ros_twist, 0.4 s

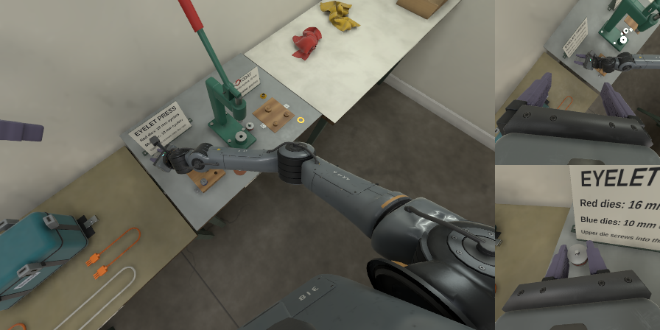R 656 142 52, 66 47 -59, 58 -82 0, 35. L 571 249 470, 29 -31 -91, -72 -69 1, 94. Base. Camera 209 -27 749, 32 -17 -93, -48 -88 0

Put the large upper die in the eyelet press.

right_twist: {linear: {x: -0.076, y: -0.183, z: 0.049}, angular: {x: -0.01, y: 0.00, z: -0.09}}
right_gripper: {position: 0.000}
left_twist: {linear: {x: 0.000, y: 0.000, z: 0.000}, angular: {x: 0.00, y: 0.00, z: 0.00}}
left_gripper: {position: 0.094}
cmd_vel: {linear: {x: 0.000, y: 0.000}, angular: {z: 0.000}}
